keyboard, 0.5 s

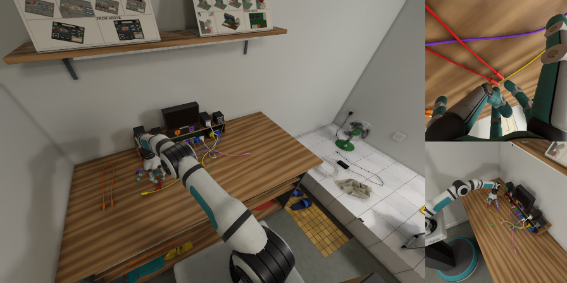R -318 822 567, 16 95 -27, 48 -32 -82, 35, tips 0 28 100, 109 -35 132, 14 20 147, -14 20 147, -109 -35 131. Base. Camera 865, 0 68 73, 100 0 0

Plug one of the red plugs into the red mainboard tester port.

> d1 f19 s1 q1 little -1 0 0
